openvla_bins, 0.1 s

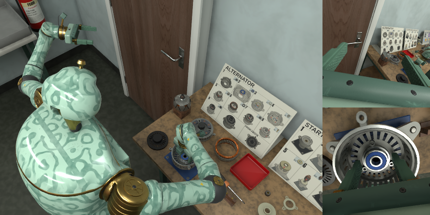R 113 230 1342, 4 60 80, 65 58 -48, 60. L -340 -355 1381, 99 7 10, 2 72 -69, 110. Base. Camera 1283, -3 -60 -80

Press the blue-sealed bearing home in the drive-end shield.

128 128 128 128 128 128 135 128 128 128 128 128 128 255 128 128 128
